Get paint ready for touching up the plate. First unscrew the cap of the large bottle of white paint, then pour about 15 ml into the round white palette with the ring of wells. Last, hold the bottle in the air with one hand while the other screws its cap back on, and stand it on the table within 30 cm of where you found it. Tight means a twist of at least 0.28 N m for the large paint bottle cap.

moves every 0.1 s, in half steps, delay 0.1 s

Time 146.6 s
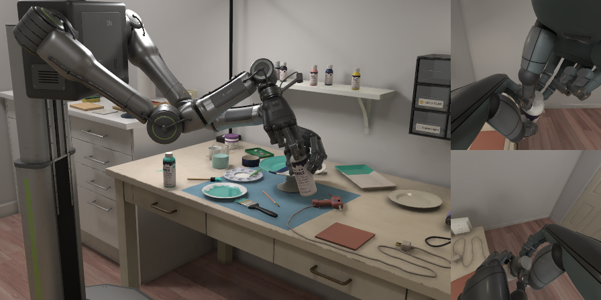C516 R552598585534594504500505400038t515528648i529581648m509587649r488551570l474547564e455582605 L558611586492574434414529543040t519478649i527421649m506420649r488449566l474450560e470589681

Ri499507501m499502500l500500506
Rt502499500i499500501m499498500
Rm500497500r500500502l501499504
Rm500498500r500500502l501500502
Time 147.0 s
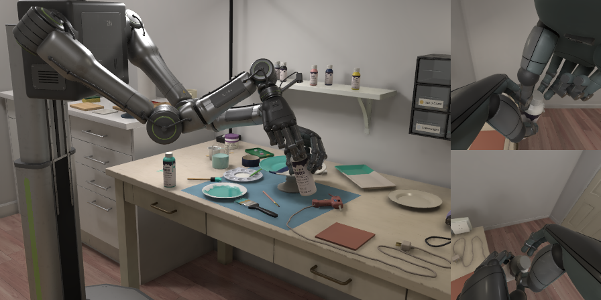C516 R552597585534594505501505400045t518525648i528587649m507588649r488548576l474547569e455582605 L558611586492574434414529543040t520478649i527421649m506420649r488449566l474450560e470589681

Rr500500502
Rl500500501 Lt503450482m500522491
hold
hold
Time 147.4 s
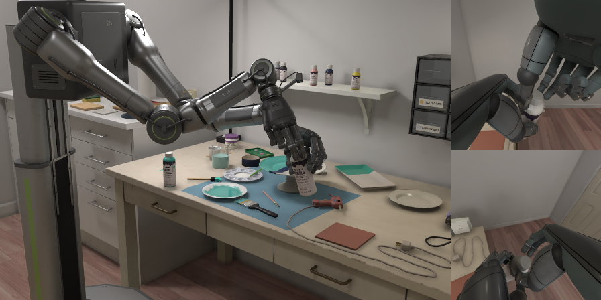C516 R552597585534594505501505400044t518525648i528587649m508587649r488548578l474546571e455582605 L558611586492574434414529543040t519478649i527421649m506420649r488449566l474450560e470589681

R496496501493480499500
R494496503486460497500
R493496504479442496500
R492494503476436496500
